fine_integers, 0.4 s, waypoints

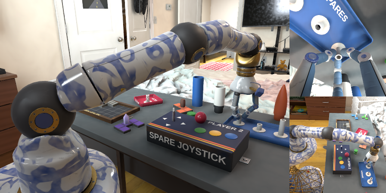R 566 -395 41, 2 1 -100, 9 100 2, 14, tips 0 -12 147, 13 8 147, -15 8 146. Base. Camera -249 -310 367, 90 31 -31, 32 -95 -4
56645,-39474,4127,1345,31226,237,1364,0,-1229,14674,1319,788,14671,-1456,839,14645,0,0,0

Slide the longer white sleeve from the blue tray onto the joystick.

56656,-39478,4941,1404,31225,238,0,0,-115,14096,-149,-40,13846,6,-12,13853,-4,22,0
